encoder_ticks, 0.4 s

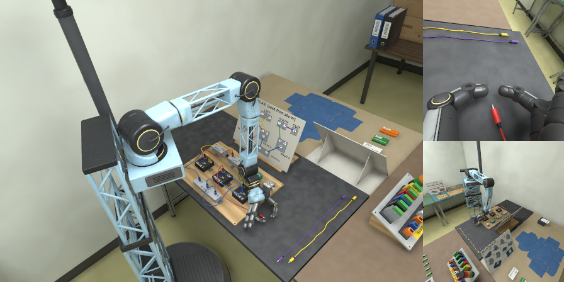R joints -17 88 -7 102 94 -42 91, 528 -132 24, 5 -77 -64, -97 -19 16, 17, tips 0 -21 158, 30 125 157, 0 19 160, -30 123 158. Torso joints 846. Camera 100 -960 1393, 17 74 -66, 94 -32 -11
1852,3050,1974,3213,3118,1568,3086,17,0,-21,158,30,125,157,0,19,160,-30,123,158,846

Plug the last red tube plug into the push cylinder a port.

1834,3034,1962,3257,3031,1607,3137,17,0,-22,158,30,125,157,0,19,160,-30,125,157,846
